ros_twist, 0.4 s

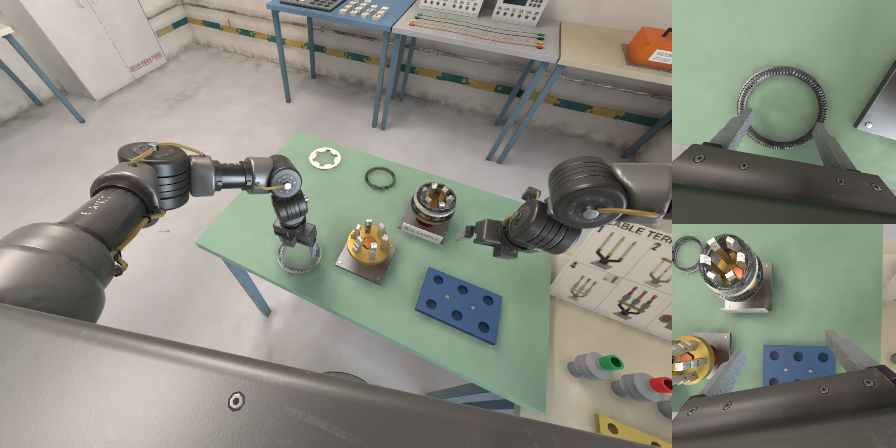R 519 -275 204, 42 -1 -91, -4 -100 0, 110. L 507 202 39, 0 0 -100, -20 -98 0, 84. Base. Camera 121 13 757, 56 11 -82, 19 -98 0

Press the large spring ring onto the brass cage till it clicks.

right_twist: {linear: {x: 0.000, y: 0.000, z: 0.000}, angular: {x: 0.00, y: 0.00, z: 0.00}}
right_gripper: {position: 0.110}
left_twist: {linear: {x: 0.000, y: 0.001, z: -0.056}, angular: {x: 0.01, y: -0.02, z: 0.00}}
left_gripper: {position: 0.102}
cmd_vel: {linear: {x: 0.000, y: 0.000}, angular: {z: 0.000}}
